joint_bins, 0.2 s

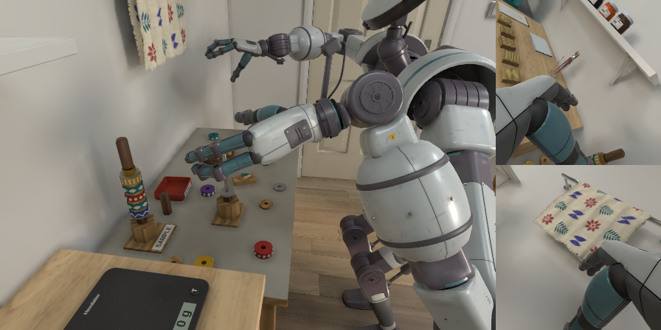R joints 103 92 -63 135 22 -25 61, 682 -330 337, 76 12 -64, 57 37 74, 119, tips 21 -14 152, 30 130 154, 6 130 154. L joints 41 52 34 144 48 -88 118, 591 421 378, 81 -51 -30, -47 -86 20, 119, tips 21 13 152, 30 -130 154, 6 -130 154. Torso joints 333. Camera 516 908 605, 5 -86 -50, -100 -5 -2

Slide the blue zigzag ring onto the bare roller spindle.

123 134 128 127 158 111 146 255 128 128 128 128 128 128 128 128 128 128 128 128 128 128 128 128 255 128 128 128 128 128 128 128 128 128 128
